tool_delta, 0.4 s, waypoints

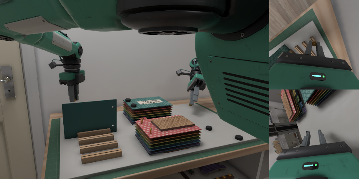R 284 281 866, -25 70 -67, -10 66 74, 29. L -261 263 808, 0 100 1, 38 -1 93, 16. Base. Camera 1211, 1 26 97, 100 -2 0

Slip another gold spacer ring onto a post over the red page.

R491553453467474469500 L401485449500500492496 B500500500
